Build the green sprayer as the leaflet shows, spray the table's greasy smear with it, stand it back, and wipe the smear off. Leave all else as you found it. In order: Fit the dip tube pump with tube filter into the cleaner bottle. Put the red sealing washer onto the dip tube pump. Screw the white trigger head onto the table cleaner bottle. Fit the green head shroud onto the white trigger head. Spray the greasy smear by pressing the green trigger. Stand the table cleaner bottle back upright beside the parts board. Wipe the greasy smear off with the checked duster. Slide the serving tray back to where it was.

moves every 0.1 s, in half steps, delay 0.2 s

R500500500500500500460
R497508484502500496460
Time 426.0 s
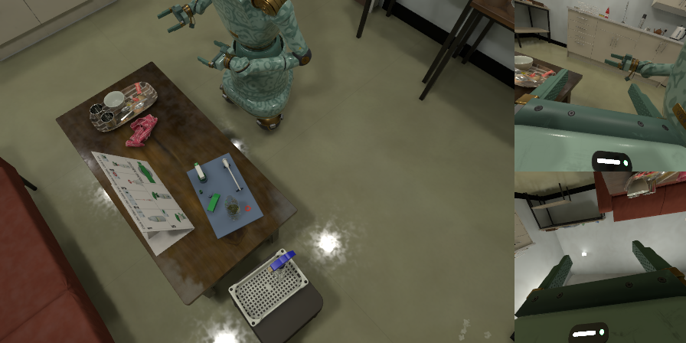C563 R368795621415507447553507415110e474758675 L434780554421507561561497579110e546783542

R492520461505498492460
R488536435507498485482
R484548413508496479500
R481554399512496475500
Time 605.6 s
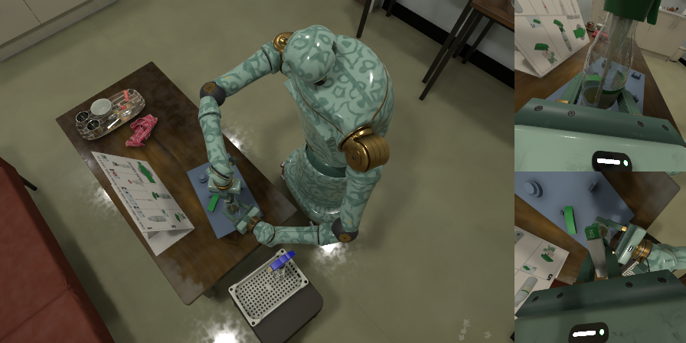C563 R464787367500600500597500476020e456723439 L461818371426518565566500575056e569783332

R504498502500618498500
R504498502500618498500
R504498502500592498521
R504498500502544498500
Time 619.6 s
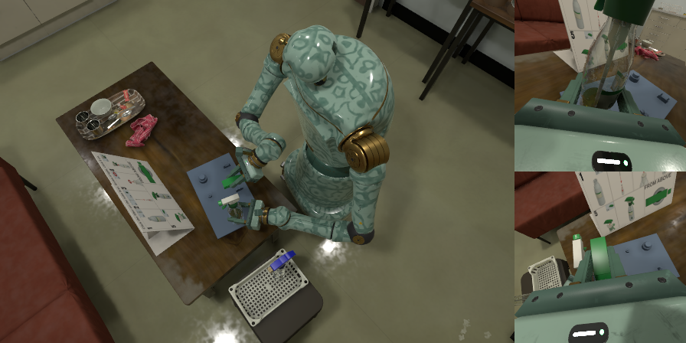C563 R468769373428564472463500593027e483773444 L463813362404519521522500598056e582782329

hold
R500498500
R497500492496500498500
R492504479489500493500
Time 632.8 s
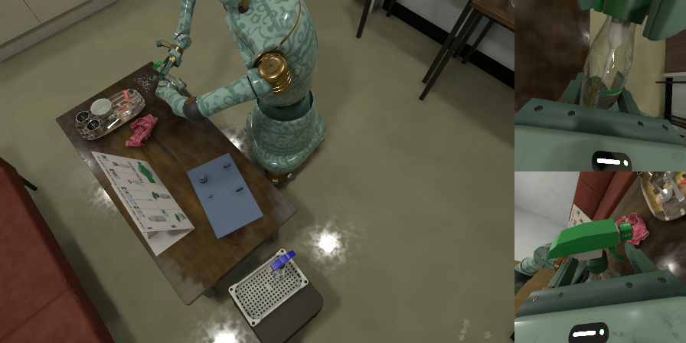C563 R379793526460520411450577539086e426734624 L398812522504573568579457542056e438740435

hold
hold
R500500502
L500498500
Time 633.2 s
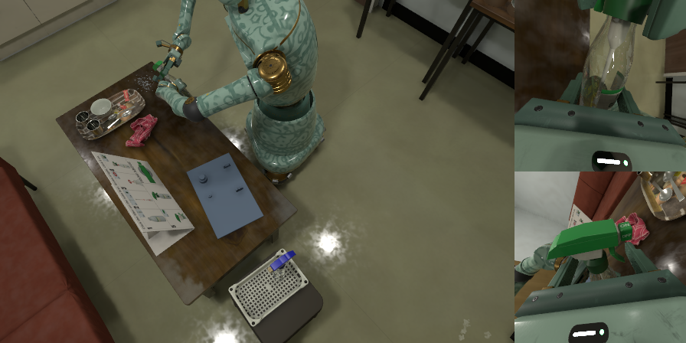C563 R379793526460520411450577539086e426734624 L398812522504573568579457542056e438740435

R500498502
hold
hold
R512494519
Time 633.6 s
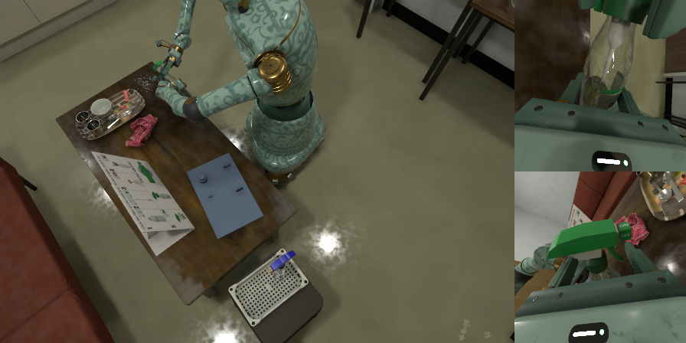C563 R379793527460520411450577539086e426734624 L398812522504573568579457543056e438740435

R519490538
R525488552
R527488552502500500492 L504496496
R512492527504500502500 L510488477500496504500
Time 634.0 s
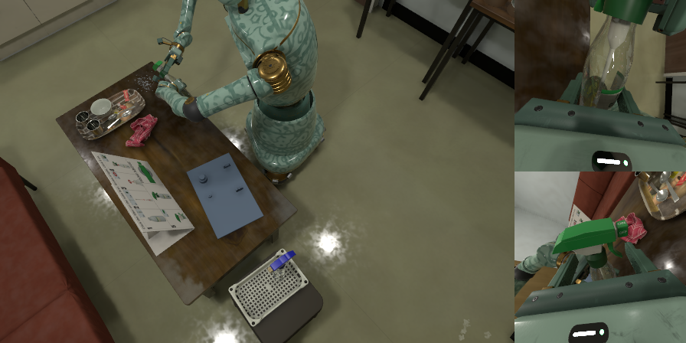C563 R381793531459520411450577540086e428732627 L398812523504573568579457542056e438740435

R496498496507500505500 L516482452503492508500
R482506474513502507500 L525484419503490512500
R475510462517504507500 L537490394503486516500
R470510454519504508500 L544490384506484518500
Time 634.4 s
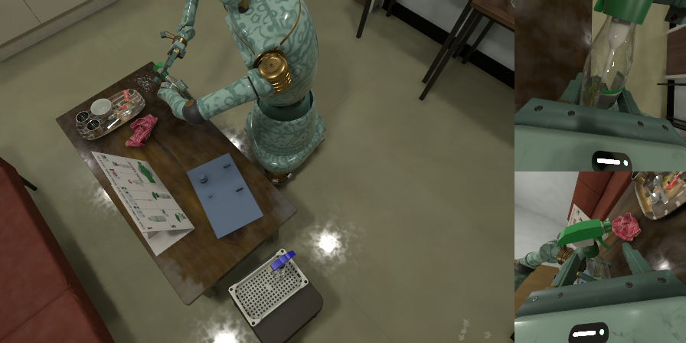C563 R383791537459522411448575542078e432729630 L399810517499573568579459545056e439737428

R465512449521504510500 L546492385506484518500
R463512445523504512500e461522463 L546494384506484518500
R465512445523504512500 L548492385506486518500e586488404
R463514445523504512500 L548492385506484518500e618518399
